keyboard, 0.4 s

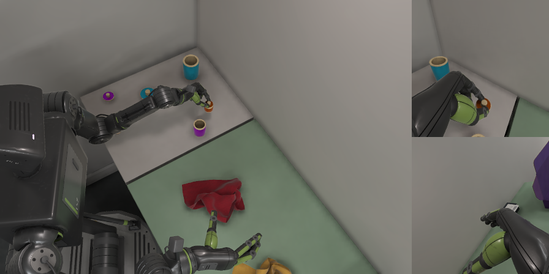R 89 873 263, 44 33 84, 88 5 -48, 96, tips 15 -12 123, 21 106 124, 4 106 125, -13 107 122, -28 104 102. L 31 1184 853, 65 75 -10, -15 0 -99, 5, tips 14 -33 125, 16 -60 125, 7 -45 65, -10 -42 57, -22 -41 52. Base. Camera 2118, 2 86 51, 100 -2 0

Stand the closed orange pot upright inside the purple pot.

L> a34 f8 s28 q6 x5 thumb 0 -4 -2 index 1 3 -1 ring 0 0 -1
